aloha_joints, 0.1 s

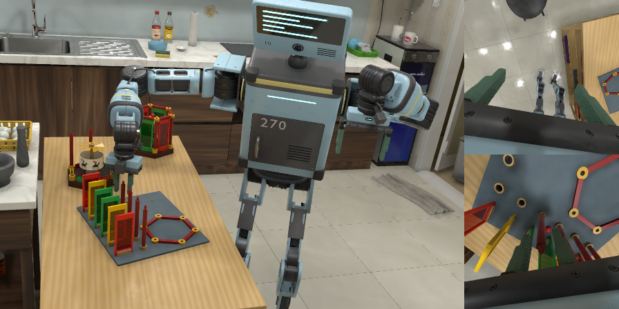R joints 98 80 -93 98 -94 76 20, 421 -507 142, 0 0 -100, 1 100 0, 34. L joints 125 29 -76 71 -83 115 -134, 549 212 460, 0 0 -100, 0 -100 0, 110. Torso joints 465. Base. Camera 1977 6 1025, -91 -9 -41, -15 98 11
[2.179, 0.508, -1.325, 1.245, -1.450, 2.006, -2.346, 1.00, 1.709, 1.392, -1.632, 1.709, -1.643, 1.326, 0.341, 0.31, 0.465, 0.000, 0.000, 0.000]

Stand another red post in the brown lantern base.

[2.179, 0.508, -1.325, 1.245, -1.450, 2.006, -2.347, 1.00, 1.691, 1.386, -1.637, 1.701, -1.650, 1.302, 0.342, 0.31, 0.466, 0.000, 0.000, 0.000]
